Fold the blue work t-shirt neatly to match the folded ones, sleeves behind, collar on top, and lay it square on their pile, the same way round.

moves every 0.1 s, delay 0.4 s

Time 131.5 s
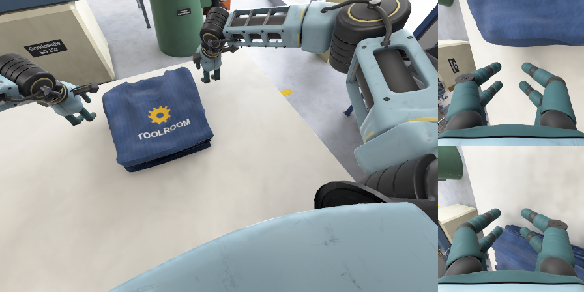C559 R488610395481588543535547419032t519476631i519524631m481524631r481477631e561541328 L396609351481588544535547419032t519525631i519477631m481477631r481523631e391537254

R497512506502500500500 L499512506501500501500
R498510504 L499510505
R498507502 L500507503
R499505500 L501505502501500500500
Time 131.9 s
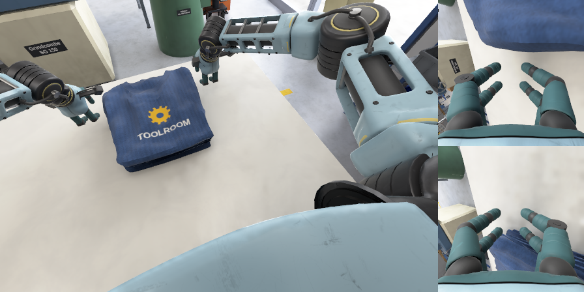C559 R486615399480587545535549420031t519476631i519523631m481523631r481477631e557545329 L395615355481587545535549420031t519524631i519476631m481477631r481523631e393541257

R499503499 L502503500
R498502498 L503502500
R497502498 L503502500
R496502497 L504502500
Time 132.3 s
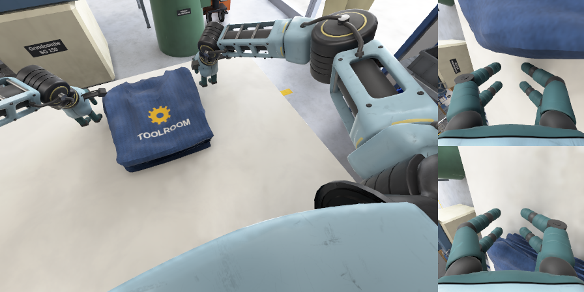C559 R485619400480587546535550420031t519476631i519523631m481523631r481477631e554547329 L394618357480587545534550420031t519524631i519476631m481477631r481523631e395543260

R495501496 L504501501
R494501496 L505501501
R493501495 L506501501
R493501495 L506501501
